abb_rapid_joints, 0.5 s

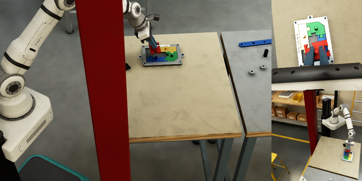R joints 24 42 89 -34 30 64, 658 -332 90, 22 -41 -89, -87 -49 1, 12. Torso joints 526. Base. Camera -724 -1061 1517, 57 35 -75, 50 -86 -2
MoveAbsJ [23.8,42.4,89.3,-34.5,30.3,64.2], vmax, fine, tool0;
g_MoveTo 11.9;
Set_torso [526.0];
Set_base [0.0,0.0,0.0];

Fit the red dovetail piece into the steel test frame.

MoveAbsJ [20.2,46.5,88.2,-39.4,31.5,76.9], vmax, fine, tool0;
g_MoveTo 0.4;
